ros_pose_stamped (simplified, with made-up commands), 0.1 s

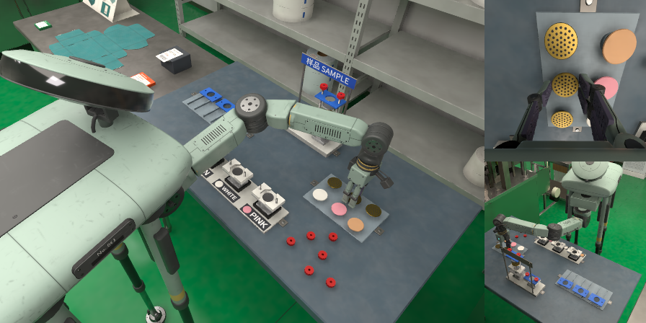R 634 -437 34, 0 0 -100, -98 20 0, 47. Base. Camera -110 -538 899, 55 40 -73, 59 -81 0
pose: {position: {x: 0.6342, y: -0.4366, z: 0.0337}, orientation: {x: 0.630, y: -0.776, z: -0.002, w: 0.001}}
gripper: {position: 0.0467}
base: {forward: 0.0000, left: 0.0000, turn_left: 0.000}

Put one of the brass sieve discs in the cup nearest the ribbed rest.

pose: {position: {x: 0.6338, y: -0.4363, z: 0.0368}, orientation: {x: 0.630, y: -0.776, z: -0.002, w: 0.001}}
gripper: {position: 0.0434}
